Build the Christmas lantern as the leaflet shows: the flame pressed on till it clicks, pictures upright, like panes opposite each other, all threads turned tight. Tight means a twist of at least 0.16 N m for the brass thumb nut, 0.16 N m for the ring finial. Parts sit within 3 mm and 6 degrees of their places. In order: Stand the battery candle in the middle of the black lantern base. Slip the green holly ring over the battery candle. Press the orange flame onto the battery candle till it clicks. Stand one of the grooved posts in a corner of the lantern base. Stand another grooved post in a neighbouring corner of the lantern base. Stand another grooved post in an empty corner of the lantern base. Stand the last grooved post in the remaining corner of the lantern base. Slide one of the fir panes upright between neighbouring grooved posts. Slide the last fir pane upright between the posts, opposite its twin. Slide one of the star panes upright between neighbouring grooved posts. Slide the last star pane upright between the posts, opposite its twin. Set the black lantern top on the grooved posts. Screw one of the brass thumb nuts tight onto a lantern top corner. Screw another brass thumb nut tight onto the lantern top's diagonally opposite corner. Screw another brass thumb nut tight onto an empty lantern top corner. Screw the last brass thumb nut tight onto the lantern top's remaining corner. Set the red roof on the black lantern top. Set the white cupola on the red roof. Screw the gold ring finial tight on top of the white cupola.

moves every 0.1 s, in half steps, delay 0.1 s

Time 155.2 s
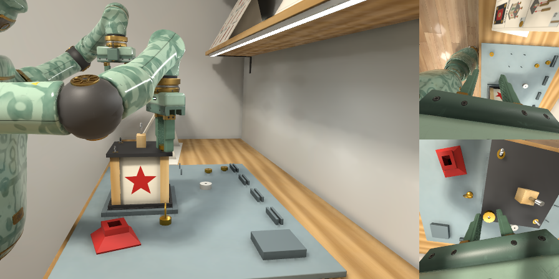C510 R473540437499600500448499585033e455509372 L426509520499600500600501497046e378482565

R498498500500408500500
R500498500502392500500
R500498500502390500500e498466490
R500498500500390500500
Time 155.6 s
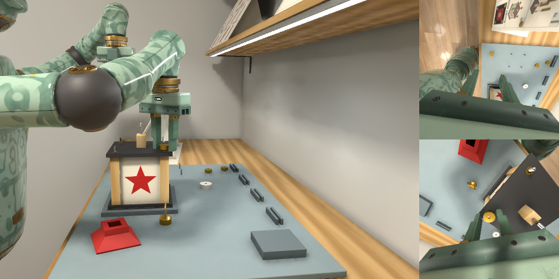C510 R473540438499600500408499539033e455505370 L426509520499600500600501497046e378482565

R498498500500392500500
R498498500502390500500
R498498500502390500500
R500498500502390498500
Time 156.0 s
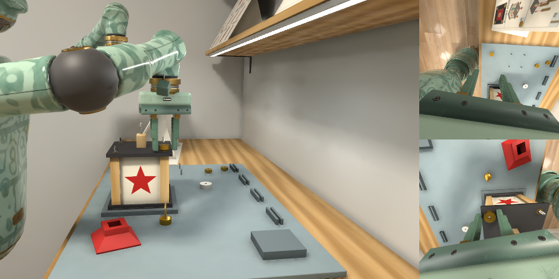C510 R473540438499600500409499459033e454499369 L426509520499600500600501497046e378482565

R500498502500390498500
R498498500500390500500
R498498500500390500500
R498498500502390500500
